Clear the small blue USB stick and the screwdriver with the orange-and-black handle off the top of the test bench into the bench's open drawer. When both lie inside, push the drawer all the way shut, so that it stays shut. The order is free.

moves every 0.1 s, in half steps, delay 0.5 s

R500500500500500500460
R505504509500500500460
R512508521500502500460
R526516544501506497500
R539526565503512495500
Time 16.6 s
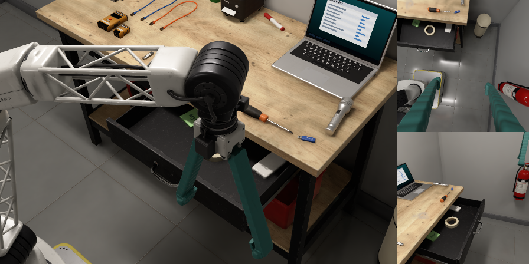C546 R505735407500600500575500434190e384658440

R549532581502518493460
R553534588503522490460
R554534591504524488460
R554534590506524487460
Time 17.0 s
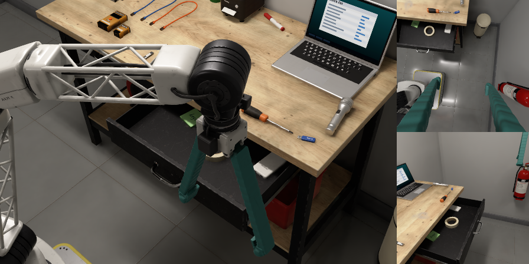C546 R507736410500600500574500433189e384658441

R554534591506526485460
R556534591506526485460
R554534591506526487460
R556536589506526487460
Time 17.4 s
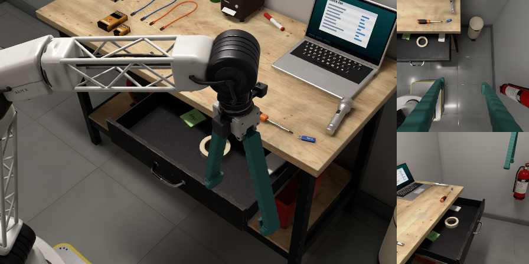C546 R517743428504600500564497423156e387659445

R556534589506526487460
R554534590506524487460
R556536589506524487460
R554534590506526487460
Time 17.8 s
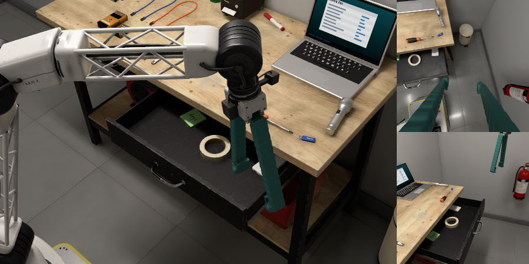C546 R529751448513599499547493412120e388659451

R554534590506526487462
R556536589506526485500
R556536589506524485500
R554534590506524487500
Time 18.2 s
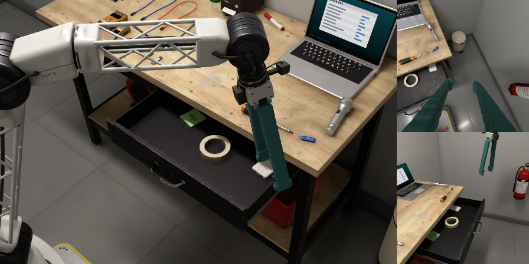C546 R540758465519598498531492405089e392660457

R556534589504526488500
R556536589504526488500
R554536590504524488500
R556534589506524487500
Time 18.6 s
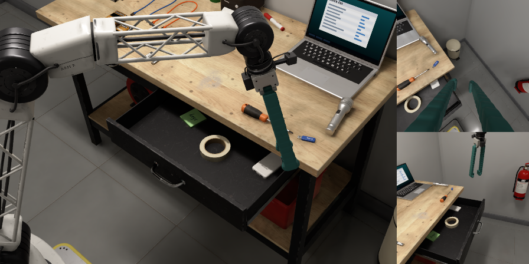C546 R552765484526596496511493401053e398662464

R553542588506524487500
R552546584504522488500
R543554570503516490500
R532560550502510493500
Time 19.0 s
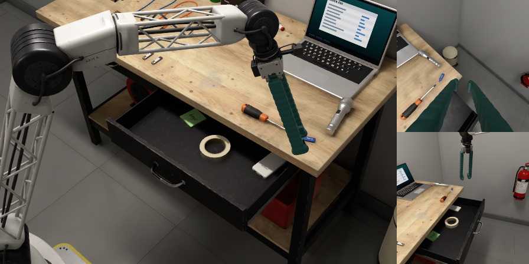C546 R564773504532594491491494401042e407667474

R519550530503506495500
R510536516
R503518508
hold
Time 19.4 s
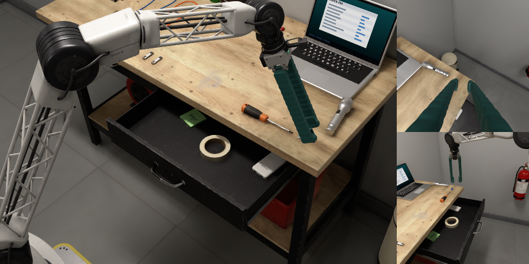C546 R576784525538591486471498404042e417674487

R500502500
hold
hold
R497494503
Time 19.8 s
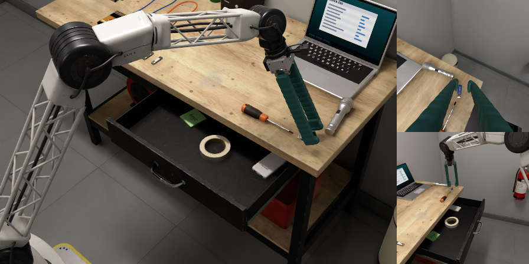C546 R580793531540591485467499406042e423679493

R495488510
R494494515
R496506514
R498510507
